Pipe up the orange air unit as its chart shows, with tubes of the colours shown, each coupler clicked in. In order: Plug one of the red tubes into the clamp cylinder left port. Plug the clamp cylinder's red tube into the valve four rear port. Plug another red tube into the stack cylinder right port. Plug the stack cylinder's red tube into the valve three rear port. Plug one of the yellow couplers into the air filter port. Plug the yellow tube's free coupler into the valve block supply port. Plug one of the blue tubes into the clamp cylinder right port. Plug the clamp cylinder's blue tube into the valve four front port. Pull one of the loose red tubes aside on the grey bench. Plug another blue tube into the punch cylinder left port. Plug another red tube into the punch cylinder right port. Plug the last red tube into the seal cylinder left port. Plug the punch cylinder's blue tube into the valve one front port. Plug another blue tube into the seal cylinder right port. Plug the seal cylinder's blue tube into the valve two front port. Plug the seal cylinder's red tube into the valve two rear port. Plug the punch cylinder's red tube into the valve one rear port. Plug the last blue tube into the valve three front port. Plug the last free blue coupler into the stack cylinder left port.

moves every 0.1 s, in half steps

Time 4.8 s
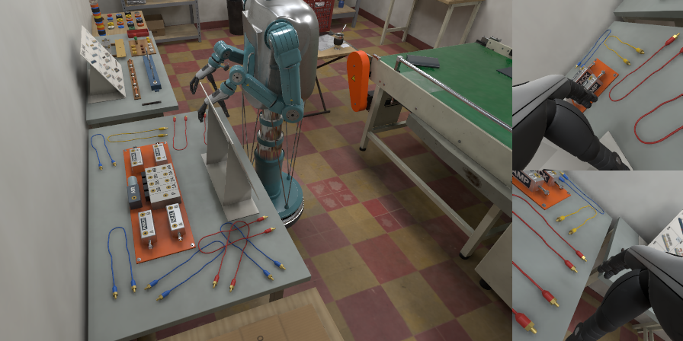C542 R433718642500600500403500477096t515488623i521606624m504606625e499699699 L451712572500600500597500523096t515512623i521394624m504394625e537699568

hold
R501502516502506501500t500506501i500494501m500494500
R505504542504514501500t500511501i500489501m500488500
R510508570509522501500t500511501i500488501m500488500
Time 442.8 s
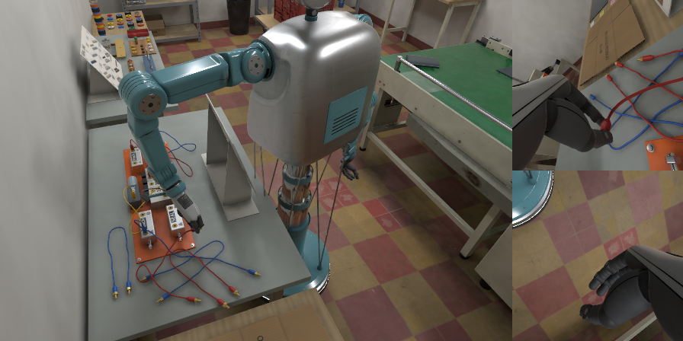C542 R625800570560570461463567564025t515527624i521567625m504567626e605681555 L447724425511599503429506570003t514467625i516444627m506455564e426608435

L496480499472504529500
L496482501472504529500
L493482502474504530500
L493484502474504530500
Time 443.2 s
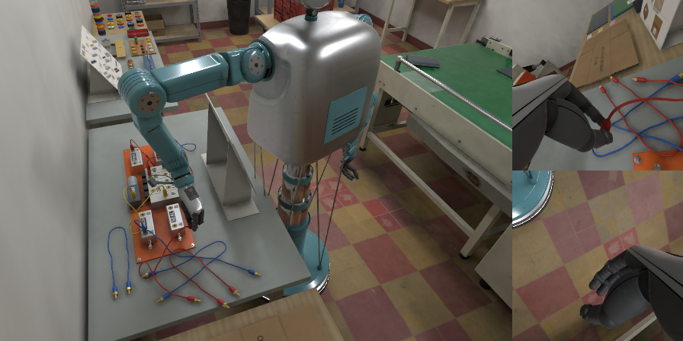C542 R625800570560570461463567564025t515527624i521567625m504567626e605681555 L446720425491598483430505571003t514467625i516444627m506455564e426607435

L493484502474504530500
L492486504474504530500
L491486503474504530500t502487497
L491486503474504530500t502486496i502513495
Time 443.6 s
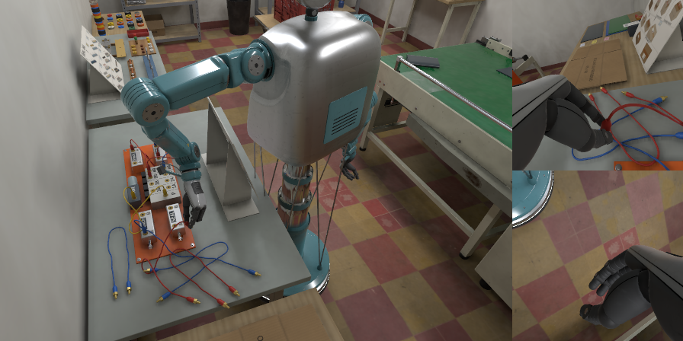C542 R625800570560570461463567564025t515527624i521567625m504567626e605681555 L443716425470589467431504572003t513467625i516444627m506455564e427613433

L491488503472504529500t503487497i502512496m500500499
L490490505472504529500t503486496i502513495
L485488508474504530500t503484495i503515495
L471482512480506525500t503483495i503516494
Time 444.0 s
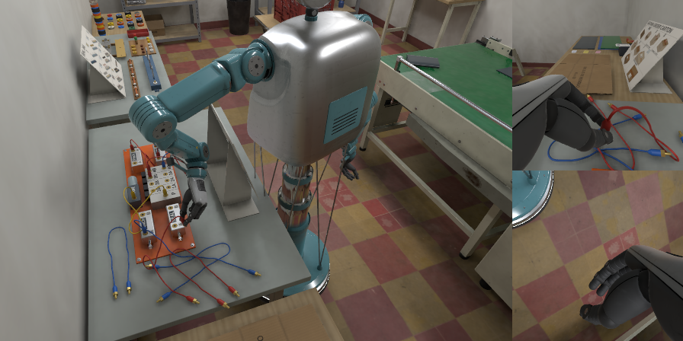C542 R625800570560570461463567564025t515527624i521567625m504567626e605681555 L440713425452573452432504574002t514467625i516444626m506455563e431625431

L455476517486508519500t502485496i502515495
L430474529493510510500t502489497i501511496
L414480540497512503500
L407500549
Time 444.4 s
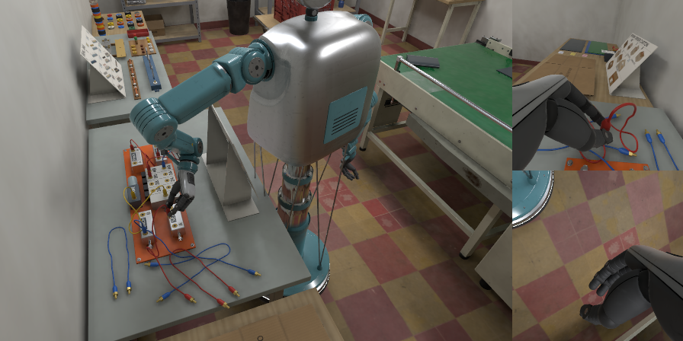C542 R625800570560570461463567564025t515527624i521567625m504567626e605681555 L426708431442566451437503578002t514467625i516444626m506455563e430626433

L413524552m500500501
L427554553t503487496i502513496
L443572547500502500500t503486496i502515495
L464570535t503484495i503516494m500500499
